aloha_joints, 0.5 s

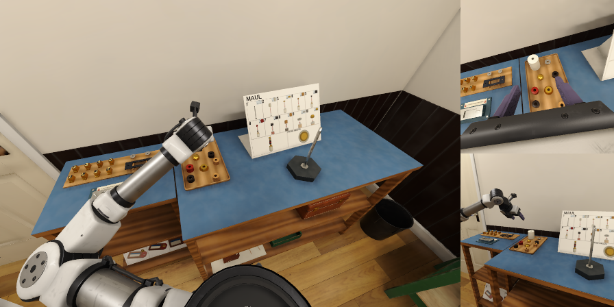R joints -91 76 72 132 134 89 -59, 695 257 236, 66 38 -65, 49 -87 0, 71. Torso joints 687. Base. Head 13 44. Camera 250 19 633, 70 16 -69, 23 -97 0
[-1.594, 1.330, 1.258, 2.302, 2.334, 1.555, -1.034, 0.65, 0.687, 0.000, 0.000, 0.000, 0.230, 0.767]

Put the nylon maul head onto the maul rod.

[-1.493, 1.258, 1.377, 1.985, 2.510, 1.322, -0.945, 0.65, 0.687, 0.000, 0.000, 0.000, 0.229, 0.767]
